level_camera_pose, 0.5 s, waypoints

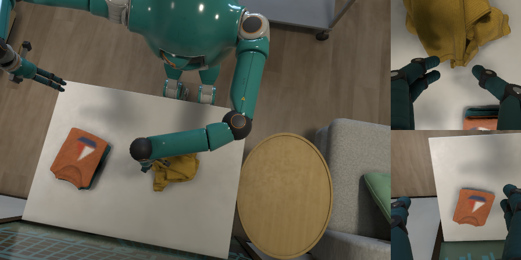R -526 876 352, 0 100 0, 99 0 -17, 126, tips 0 -75 146, 12 74 147, -12 74 147. L -166 1072 118, 1 100 0, -49 0 -87, 45, tips 0 32 146, 12 -30 147, -12 -30 147. Base. Camera 1179, -1 98 21, 100 1 0
R369719338500600500599500483126t500500500i500500500m500500500 L458768280501600500451500413045t500500500i500500500m500500500 B500500500

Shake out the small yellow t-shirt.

L458774277501600499466500406045
